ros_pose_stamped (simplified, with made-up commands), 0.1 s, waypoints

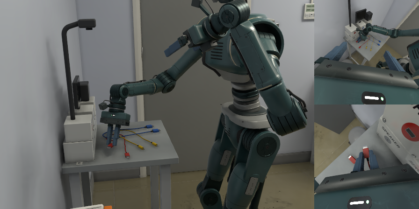R 544 24 56, 22 39 -89, 87 -50 0, 16. L 315 280 447, 45 -74 -50, -84 -54 3, 110. Base. Camera 554 1237 576, -15 -94 -29, -99 17 -2
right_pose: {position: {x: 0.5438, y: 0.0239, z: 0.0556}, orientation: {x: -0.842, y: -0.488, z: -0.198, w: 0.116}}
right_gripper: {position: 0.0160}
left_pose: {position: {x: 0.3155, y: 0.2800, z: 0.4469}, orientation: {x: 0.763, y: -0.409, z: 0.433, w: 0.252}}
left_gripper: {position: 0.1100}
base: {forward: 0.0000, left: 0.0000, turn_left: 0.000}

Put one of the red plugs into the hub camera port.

right_pose: {position: {x: 0.5428, y: -0.0168, z: 0.0686}, orientation: {x: -0.892, y: -0.391, z: -0.209, w: 0.093}}
right_gripper: {position: 0.0005}
left_pose: {position: {x: 0.3154, y: 0.2801, z: 0.4466}, orientation: {x: 0.763, y: -0.409, z: 0.433, w: 0.252}}
base: {forward: 0.0006, left: 0.0007, turn_left: 0.000}
